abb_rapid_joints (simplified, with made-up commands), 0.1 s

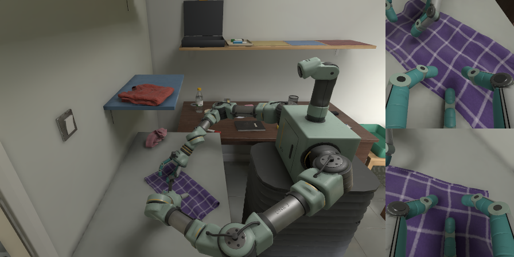R joints 77 37 -93 102 -147 45 -47, 622 -62 815, 59 49 -64, 53 -83 -14, 43, tips 0 -30 147, 26 15 147, -24 15 146. L joints 71 34 -77 72 -81 81 -155, 552 80 814, -14 -75 -65, -89 -19 42, 42, tips 0 30 146, 26 -15 146, -23 -13 146. Torso joints 265. Base. Camera 434 768 1543, 5 -88 -48, -100 -5 -2
T_ROB_R: MoveAbsJ [76.8,37.4,-93.3,101.7,-147.0,45.0,-47.1], v10, fine, tool0;
T_ROB_R: g_MoveTo 43.1;
T_ROB_R: Set_thumb [0.0,-30.3,146.6];
T_ROB_R: Set_index [26.1,15.1,146.8];
T_ROB_R: Set_middle [-24.2,14.7,145.9];
T_ROB_L: MoveAbsJ [71.0,34.3,-77.3,72.2,-81.1,81.1,-154.9], v10, fine, tool0;
T_ROB_L: g_MoveTo 42.1;
T_ROB_L: Set_thumb [0.0,29.9,146.3];
T_ROB_L: Set_index [26.5,-15.2,146.5];
T_ROB_L: Set_middle [-23.3,-12.9,146.0];
Set_torso [265.2];
Set_base [0.0,0.0,0.0];

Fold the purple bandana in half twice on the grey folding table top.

T_ROB_R: MoveAbsJ [78.1,36.7,-94.9,98.2,-137.6,39.2,-53.0], v150, fine, tool0;
T_ROB_R: g_MoveTo 45.1;
T_ROB_R: Set_thumb [0.0,-30.4,146.6];
T_ROB_R: Set_index [26.2,14.6,146.7];
T_ROB_R: Set_middle [-27.7,14.7,146.6];
T_ROB_L: MoveAbsJ [68.6,37.4,-75.8,79.7,-82.2,74.1,-147.0], v300, fine, tool0;
T_ROB_L: g_MoveTo 46.2;
T_ROB_L: Set_thumb [0.0,30.0,146.3];
T_ROB_L: Set_index [26.5,-15.3,146.4];
T_ROB_L: Set_middle [-29.1,-17.0,148.0];
Set_base [-0.1,0.0,0.0];
